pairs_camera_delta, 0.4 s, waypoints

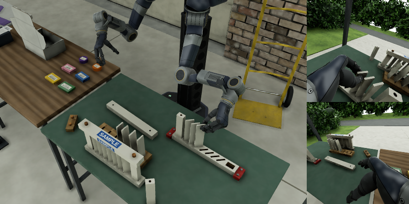R -238 -246 1598, 54 80 26, -57 58 -58, 96, tips 15 -12 123, 21 106 124, 4 106 125, -13 107 122, -28 104 102. L 220 109 1271, -75 56 35, -13 -65 75, 2, tips 15 -38 124, 23 -55 125, 6 -55 126, -10 -42 56, -22 -42 51. Base. Camera 1109, -2 -72 -69

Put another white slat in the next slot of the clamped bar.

R: position x=+0 y=+0 z=+0 rotation rx=-0.1 ry=+0.0 rz=+0.0 | L: position x=+1 y=+7 z=+6 grip=-2 thumb thumb_x=+1 thumb_y=-14 thumb_z=-5 index index_x=-1 index_y=+7 index_z=-2 middle middle_x=+0 middle_y=+7 middle_z=-3 ring ring_x=+0 ring_y=+0 ring_z=+0 little little_x=+0 little_y=+0 little_z=+0 | base forward=+0 left=+0 turn_left=+0.0
